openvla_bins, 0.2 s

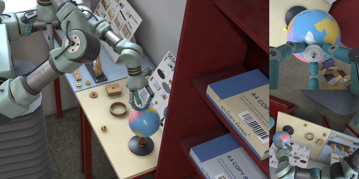R -309 -191 1474, -7 71 70, -27 -69 67, 142, tips 0 -82 147, 71 41 147, -71 41 147. L 29 65 1753, 18 89 43, 97 -8 -23, 36, tips 0 25 146, 23 -13 146, -23 -14 147. Base. Camera 1533, 7 -71 -70

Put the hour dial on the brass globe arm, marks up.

128 128 128 128 128 128 255 128 128 128 128 128 128 128 128 128 128 128 128 128 128 128 77 128 130 128 130 127 128 126 127 128 128 128 128
